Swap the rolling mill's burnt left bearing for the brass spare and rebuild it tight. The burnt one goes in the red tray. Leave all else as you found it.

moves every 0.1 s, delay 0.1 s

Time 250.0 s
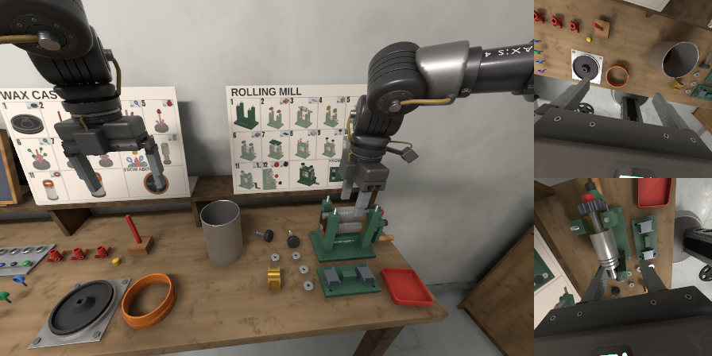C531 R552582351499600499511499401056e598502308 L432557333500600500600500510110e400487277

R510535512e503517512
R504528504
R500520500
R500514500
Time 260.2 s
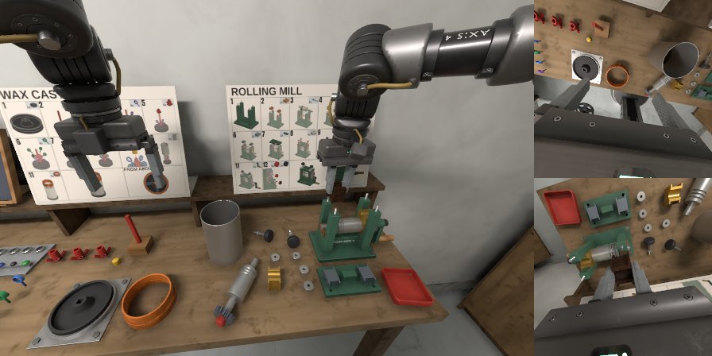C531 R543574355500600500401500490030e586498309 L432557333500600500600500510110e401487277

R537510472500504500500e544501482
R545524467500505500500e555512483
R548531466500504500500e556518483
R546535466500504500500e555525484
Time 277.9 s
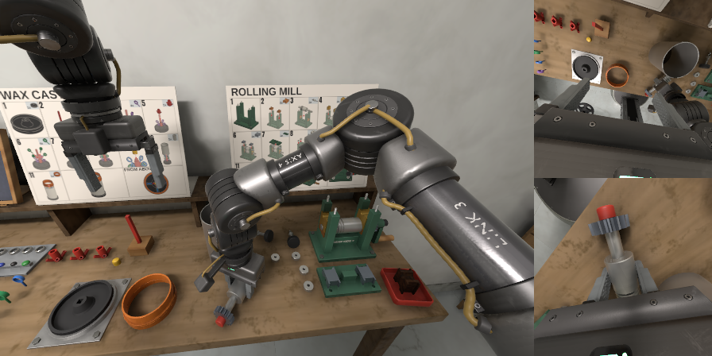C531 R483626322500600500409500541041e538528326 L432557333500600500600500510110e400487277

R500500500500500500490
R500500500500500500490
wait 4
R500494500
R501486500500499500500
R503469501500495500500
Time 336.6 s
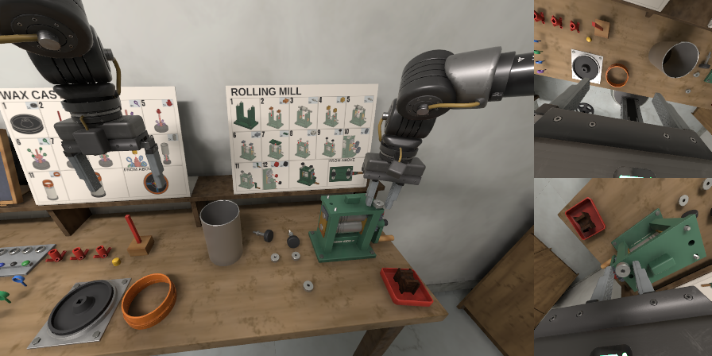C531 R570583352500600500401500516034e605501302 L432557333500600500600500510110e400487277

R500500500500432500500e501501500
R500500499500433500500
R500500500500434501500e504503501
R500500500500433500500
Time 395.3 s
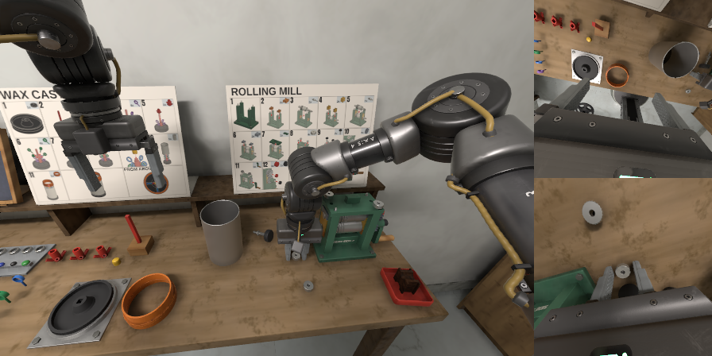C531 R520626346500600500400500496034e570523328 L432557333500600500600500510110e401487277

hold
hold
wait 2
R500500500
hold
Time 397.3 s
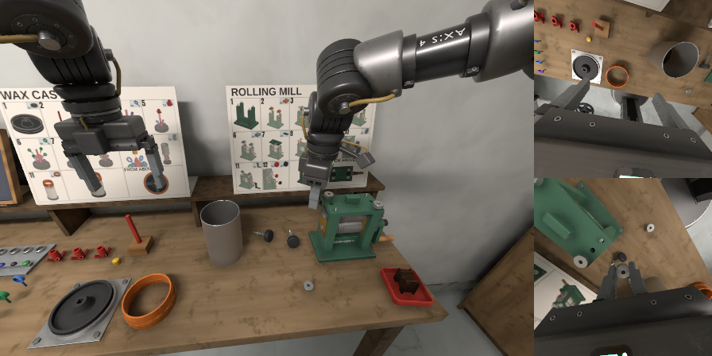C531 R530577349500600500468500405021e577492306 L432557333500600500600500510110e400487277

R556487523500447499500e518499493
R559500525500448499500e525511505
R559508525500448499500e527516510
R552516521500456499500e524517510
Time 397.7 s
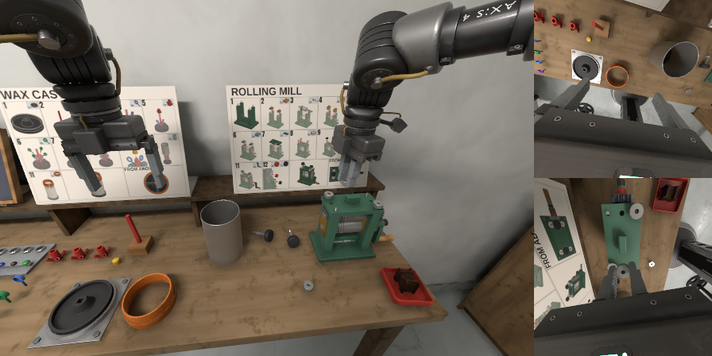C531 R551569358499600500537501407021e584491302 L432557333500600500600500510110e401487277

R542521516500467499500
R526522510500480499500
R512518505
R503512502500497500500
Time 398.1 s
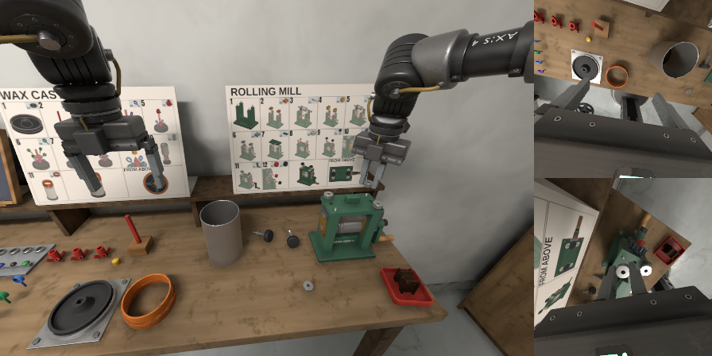C531 R568577365500600500576500435021e591496305 L432557333500600500600500510110e400487277

hold
hold
hold
hold
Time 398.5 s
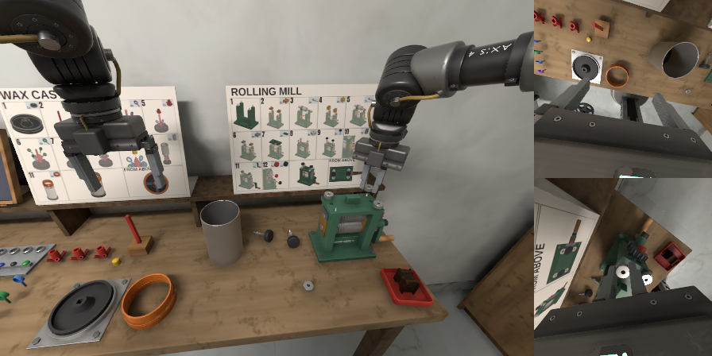C531 R569580365500600500577500437021e593498306 L432557333500600500600500510110e400487277

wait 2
R501502500
R501505500
R501507500
R500508500
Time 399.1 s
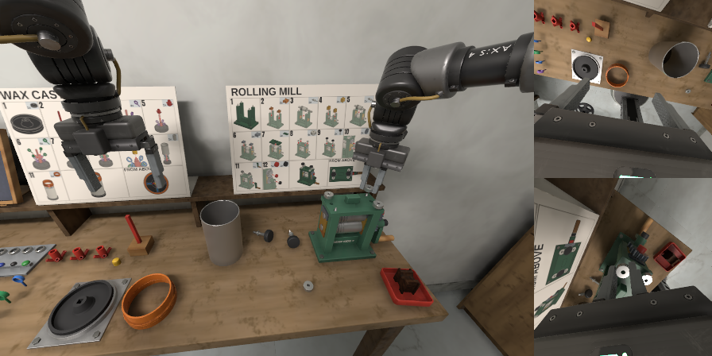C531 R569581365500600500577500436021e593498306 L432557333500600500600500510110e400487277

R500506500e505507504
R500504500e505507504
R500502500
hold
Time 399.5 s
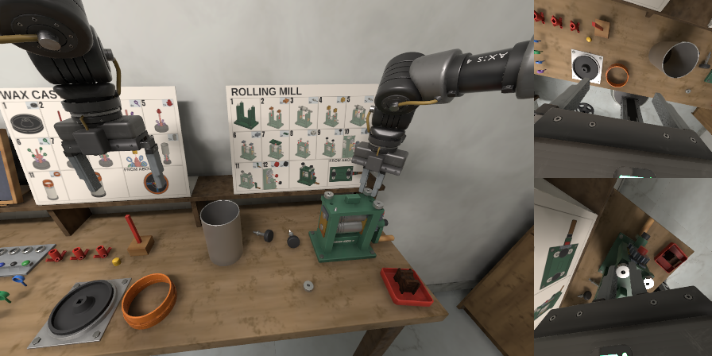C531 R569583365500600500577500437021e595500308 L432557333500600500600500510110e400487277

hold
R500502500500525500500
R499502499500550500500
R499502499500565500500
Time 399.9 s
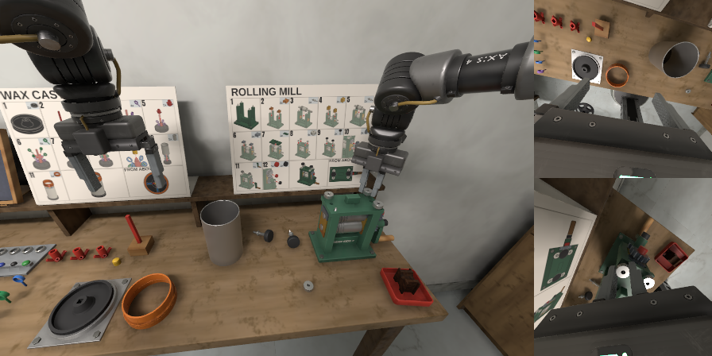C531 R569583366500600500571500430021e595501308 L432557333500600500600500510110e400487277

R499502500500567500500
R499502500500567500500
R499502500500568500500e505508504
R499502500500568500500e502502501
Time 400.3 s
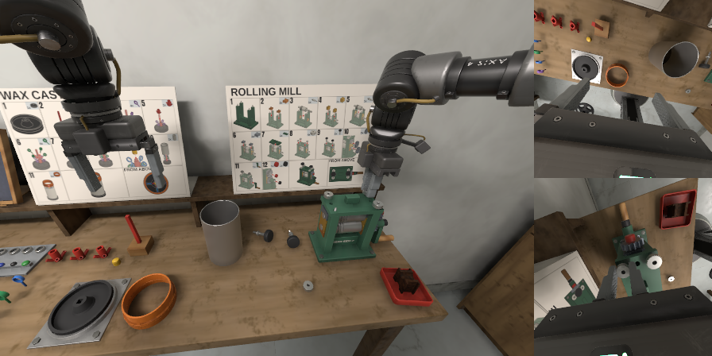C531 R569583365500600500492500400021e598505310 L432557333500600500600500510110e400487277

R499502501500568500500
R499502501500567500500e500501500
R499502501500568500500e500501500
R499502501500568500500e499498499
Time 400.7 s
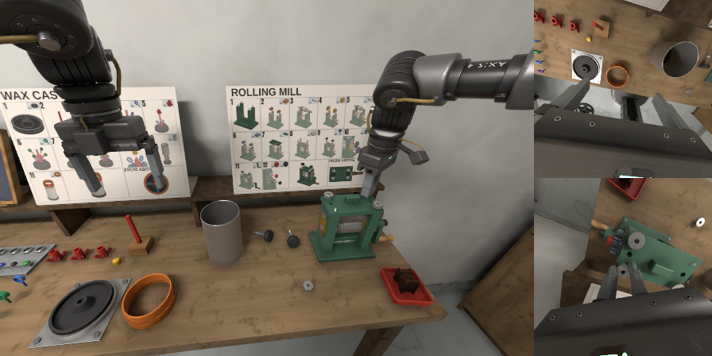C531 R569583365500600500417500444021e599507311 L432557333500600500600500510110e400487278

R500502501500568500500
R500502502500567500500e500500500
R500502502500568500500e500501500
R500502502500568500500e499499499
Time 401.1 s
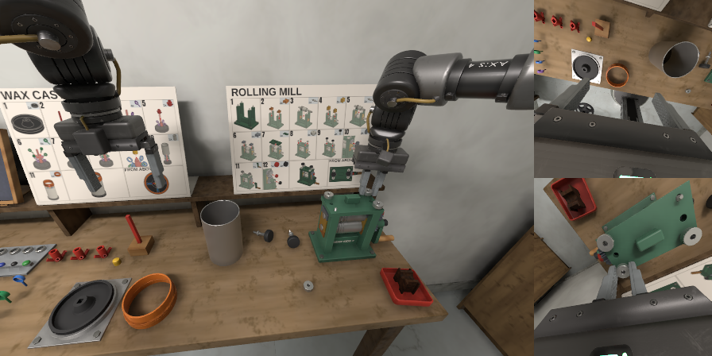C531 R569583365500600500405500530021e599507311 L432557333500600500600500510110e400487277

R501502501500568500500e500501501
R501502501500568500500e500500500
R501502501500568500500e501501501
R501502501500567500500e500500501
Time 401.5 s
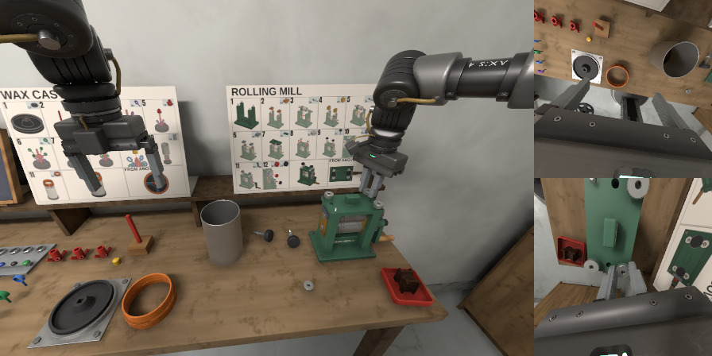C531 R568583365500600500465500594021e599506311 L432557333500600500600500510110e401487277

R501502501500568500500e500501501
R501502500500568500500e500500500
R501502500500568500500e501502501
R501502500500567500500e501501500
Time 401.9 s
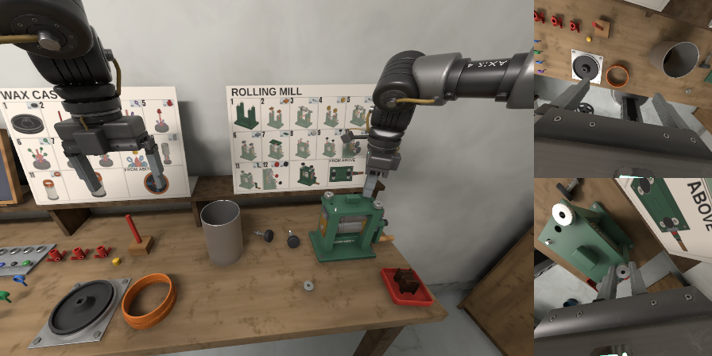C531 R568583365500600500551500586021e599506311 L432557333500600500600500510110e401487277

R501502499500568500500e501502501
R501502499500568500500e500500500
R501502499500564500500
R500502499500543500500
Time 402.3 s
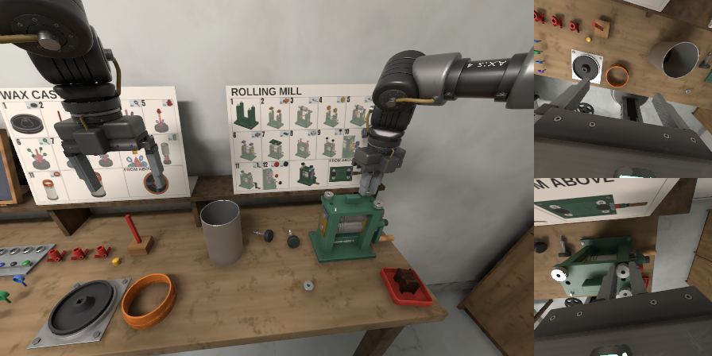C531 R569583365500600500599500514021e599506311 L432557333500600500600500510110e400487277

hold
hold
R500502499500501500500
hold
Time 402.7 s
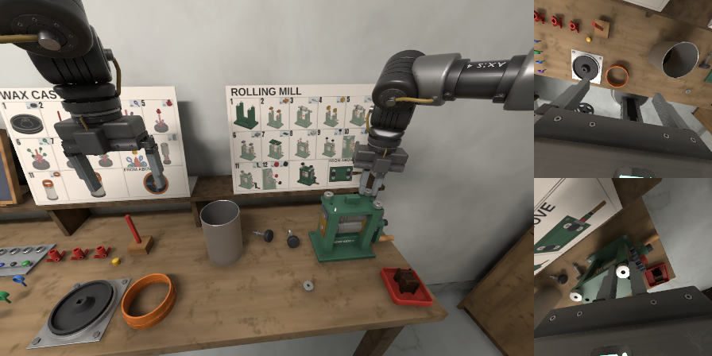C531 R569583365500600500597500476021e599507311 L432557333500600500600500510110e400487277

hold
R500502499500500500513
hold
hold
hold
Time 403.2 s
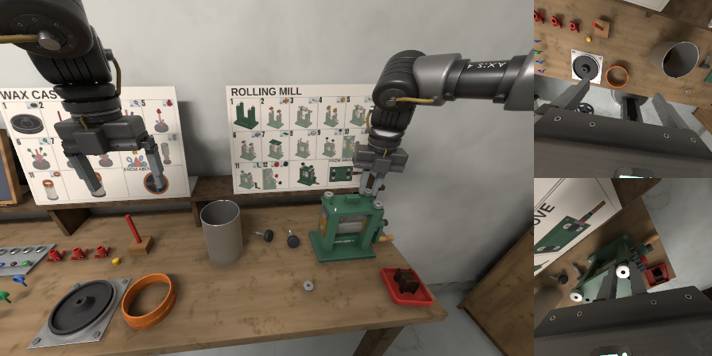C531 R569583365500600500597500476025e599507311 L432557333500600500600500510110e400487277

hold
hold
R500499500500487500500
R500498500500463500500e496492496
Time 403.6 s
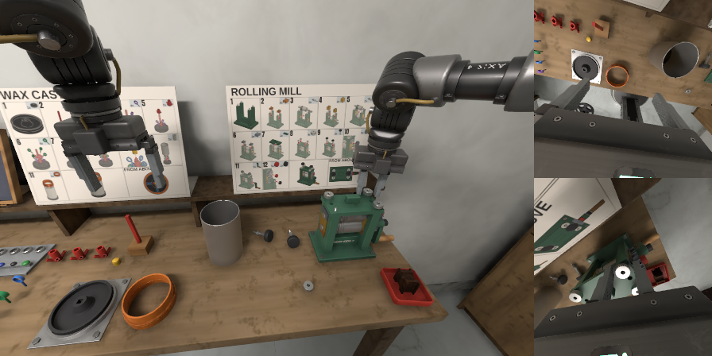C531 R569584365500600500597500477034e599508311 L432557333500600500600500510110e400487277

R500498500500443500500
R500498499500434500500e492487493
R500500499500433500500
R500500500500432500500e496494497
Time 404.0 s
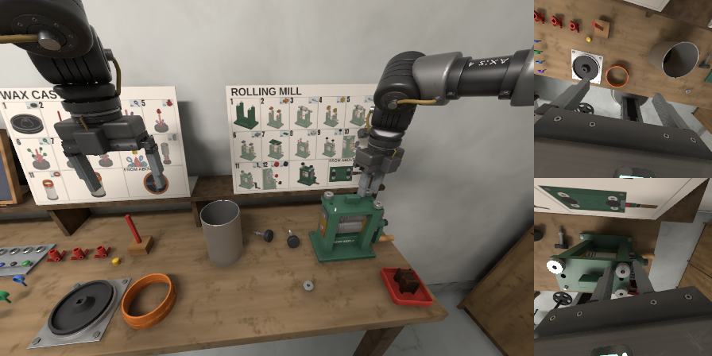C531 R569583365500600500588500548034e598504310 L432557333500600500600500510110e400487277

R500500500500433500500e500500501
R500500500500433500500
R500500500500433500500e500500500
R500499500500433499500
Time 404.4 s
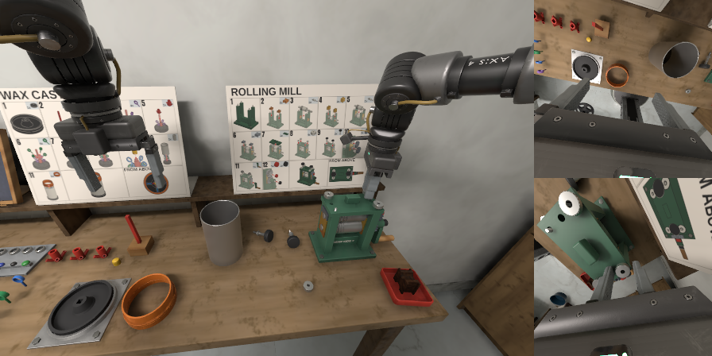C531 R568583365500600500506500600034e597503309 L432557333500600500600500510110e400487277

R500499500500433500500e501502501
R500500500500434500500
R500501500500433500500e503503501
R501500500501433500500
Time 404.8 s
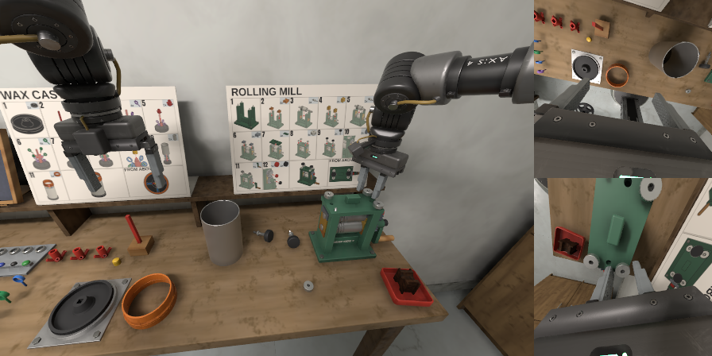C531 R569583365500600500433500575034e597503309 L432557333500600500600500510110e400487277

R500500500500433500500e502501500
R500499499500433500500
R499500500500432500500e500501501
R500500500500433500500e502503501
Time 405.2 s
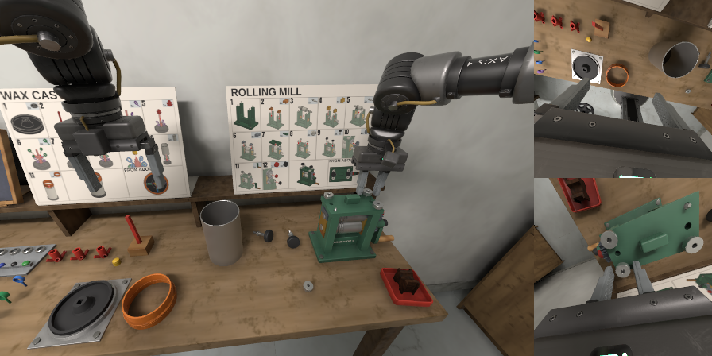C531 R569583365500600500402500482034e596503309 L432557333500600500600500510110e400487277

R500500500500434500500
R501500500500433500500e500500499
R500499500500432500500
R500500500500433500500e501502501
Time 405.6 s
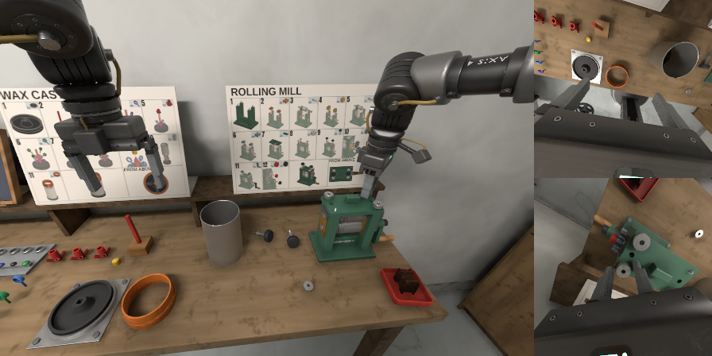C531 R569583365500600500442500418034e596503309 L432557333500600500600500510110e400487277

R500499500500446500478
R500501500500471500500
R500500500500491500500
hold
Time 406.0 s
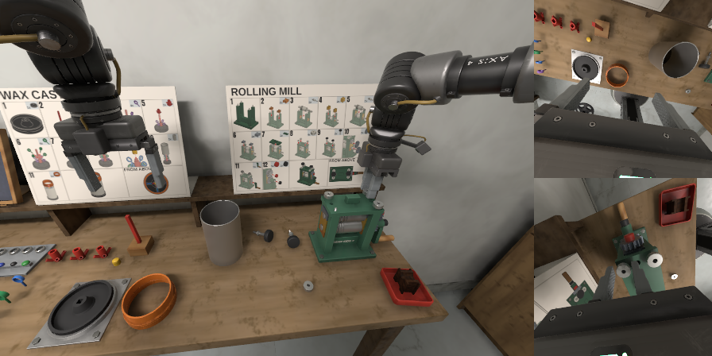C531 R569583365500600500498500400024e596503309 L432557333500600500600500510110e400487277

hold
hold
R500500500500513500500
R500500500500537500500
R500500500500557500500
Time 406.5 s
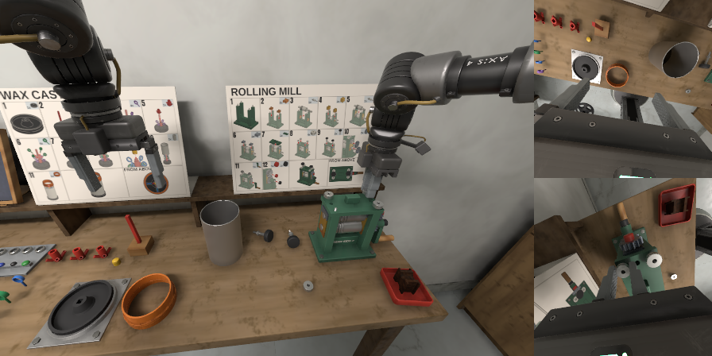C531 R569583365500600500494500400022e596503309 L432557333500600500600500510110e400487277

R500500500500566500500
R500500500501567500500e503504502
R500500501501567500500
R500500501500567500500e499498499
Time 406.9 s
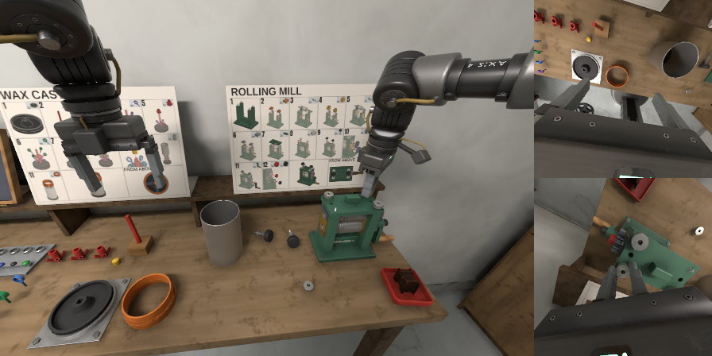C531 R569583365500600500423500436022e599506311 L432557333500600500600500510110e400487277

R500500501500567500500
R500500501500566500500e499498499
R500500501500567500500
R500500501500567500500e498497499
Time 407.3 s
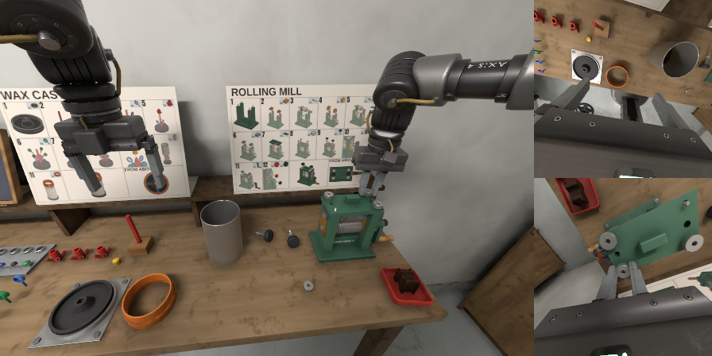C531 R568583365500600500405500531022e599507311 L432557333500600500600500510110e400487277

R500500501500567500500
R500500501500566499500e498498499
R500500500500567500500e500500500
R500500500500567500500e498497498
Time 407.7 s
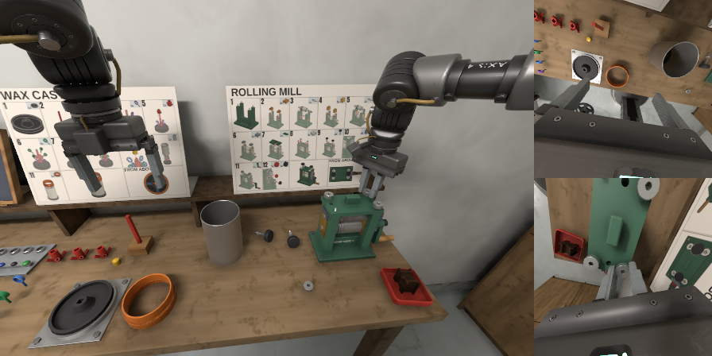C531 R568583365500600500455500589022e599507311 L432557333500600500600500510110e400487277

R500500500500567500500
R500500500500567500500e499499500
R500500500500566500500
R500500500500567500500e499497499
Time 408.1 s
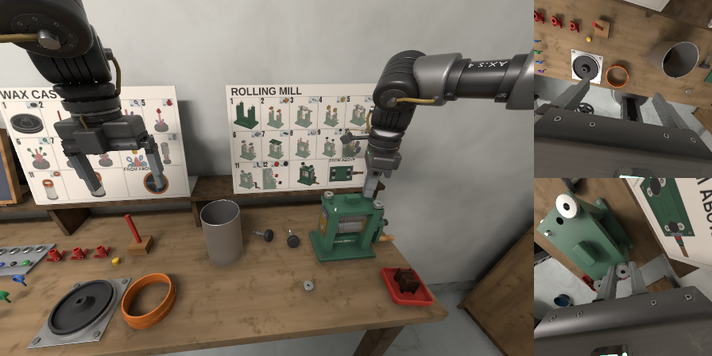C531 R568583365500600500542500591022e599507311 L432557333500600500600500510110e400487277

R500500500500567500500
R500500500500567500500e498497498
R500500500500567500500
R500500500500554500500
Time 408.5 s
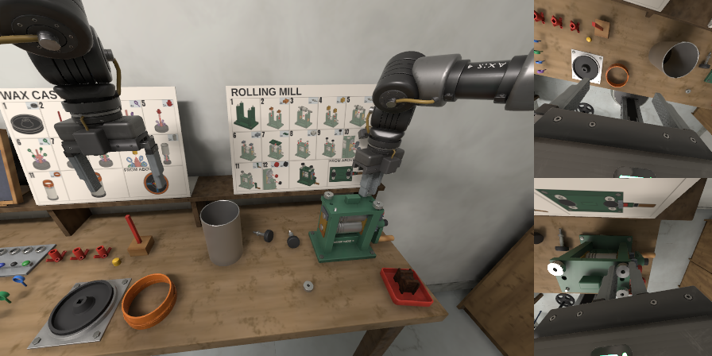C531 R568584365500600500597500524021e599507311 L432557333500600500600500510110e400487277

R500499500500530500500
hold
R500499500500501500500
hold
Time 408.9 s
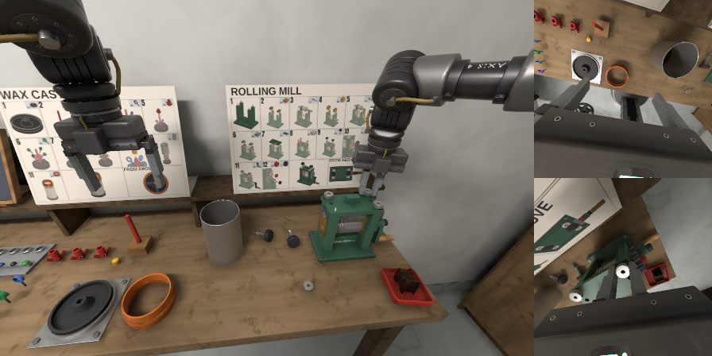C531 R568583365500600500597500476021e599508311 L432557333500600500600500510110e400487277

R500499500500500500513
hold
hold
hold
R500500500500496500500
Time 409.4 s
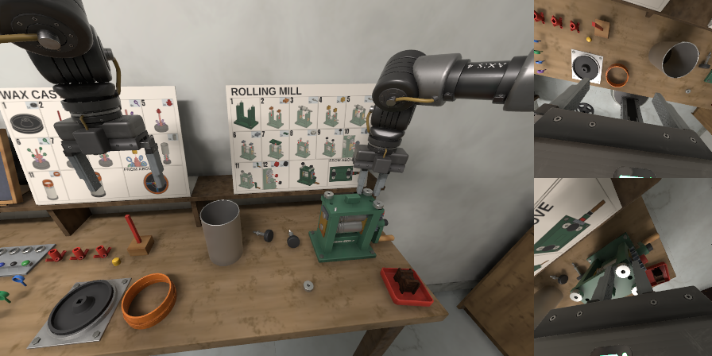C531 R569583365500600500597500476034e599508311 L432557333500600500600500510110e400487277

R500501500500475500500e498494497
R500500500500452500500
R500499499500437500500
R500499499500433500500e494489494
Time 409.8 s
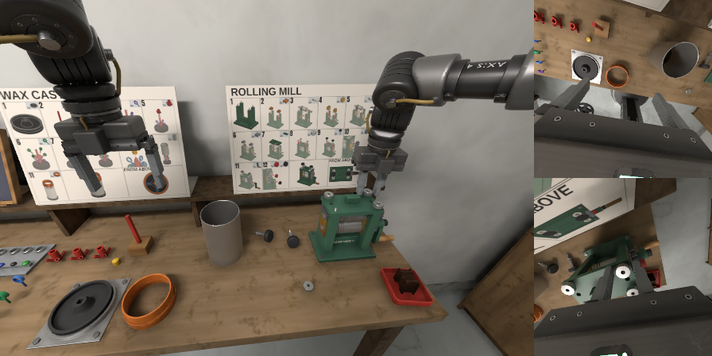C531 R569584365500600500600500505034e598506311 L432557333500600500600500510110e400487277

R500500500500434500500
R500500500500433500500e496494497
R499500500500433500500e500501500
R500500500500433500500
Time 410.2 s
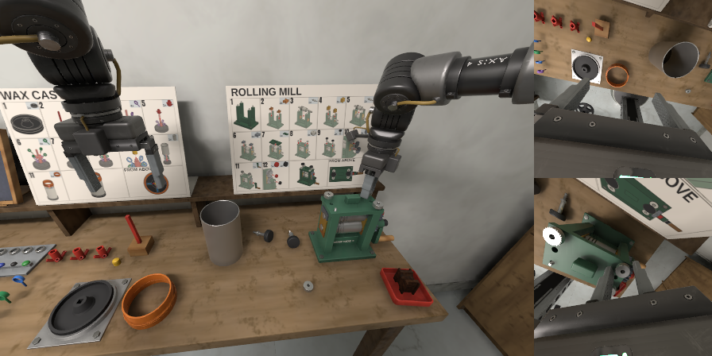C531 R569584365500600500558500581034e597503309 L432557333500600500600500510110e400487277

R501500500500433500500e500500500
R500500500500434500500
R500500500500433500500e502502501
R500500500500433500500
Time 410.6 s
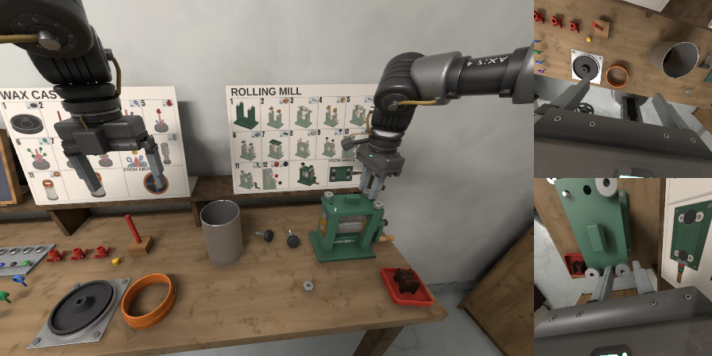C531 R569584365500600500472500596034e596503309 L432557333500600500600500510110e400487277

R500500500500433500500e502502500
R500499500501433500500
R500499499501433500500e502501500
R500499499500433500500e501501500
